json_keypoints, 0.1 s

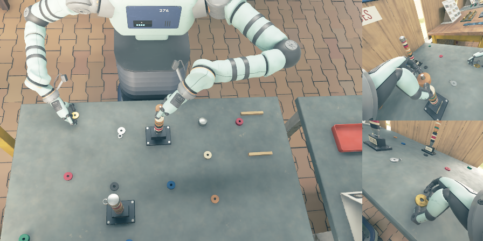R 326 -322 -1, -8 46 -88, 98 18 0, 26, tips 13 13 90, 13 66 91, 5 36 63. L 432 3 236, -23 -41 -88, -87 50 0, 17, tips 14 -19 91, 14 -58 92, 5 -38 52. Base. Camera 899 -54 1142, -42 13 -90, 9 99 10
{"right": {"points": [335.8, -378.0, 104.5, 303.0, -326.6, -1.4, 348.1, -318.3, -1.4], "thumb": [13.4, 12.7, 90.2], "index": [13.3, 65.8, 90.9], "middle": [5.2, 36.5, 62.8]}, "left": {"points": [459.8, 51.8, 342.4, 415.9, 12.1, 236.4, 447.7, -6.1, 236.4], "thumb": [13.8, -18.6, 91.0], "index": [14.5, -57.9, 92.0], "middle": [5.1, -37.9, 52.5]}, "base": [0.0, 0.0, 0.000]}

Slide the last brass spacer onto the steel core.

{"right": {"points": [335.4, -377.6, 101.3, 305.6, -325.7, -4.6, 344.5, -318.6, -4.7], "thumb": [13.8, 16.8, 90.3], "index": [14.2, 61.3, 91.2], "middle": [5.2, 36.5, 62.9]}, "left": {"points": [459.8, 52.0, 311.0, 422.4, 8.5, 205.0, 441.3, -2.3, 205.1], "thumb": [13.7, -24.2, 88.9], "index": [15.5, -49.6, 88.8], "middle": [5.1, -37.9, 52.4]}, "base": [0.1, -0.1, 0.000]}
